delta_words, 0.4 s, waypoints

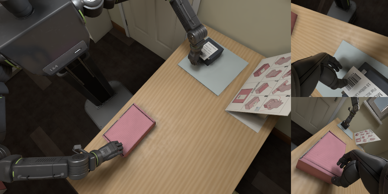R -213 766 36, 1 100 -2, 80 0 60, 34, tips 12 16 104, 18 63 106, 3 62 105, -10 63 102, -23 65 92. L 241 800 543, 64 73 24, 58 -67 46, 30, tips 13 -18 105, 17 -61 105, 3 -60 105, -11 -61 102, -23 -63 92. Base. Camera 1669, -8 93 35, 100 8 0

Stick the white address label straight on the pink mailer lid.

R right 0 open 1t500500500i500500499m500500499r500500500l500500500 L right 18 away 17 open 1t500500500i500500500m500500500r500500500l500500500 B500500500
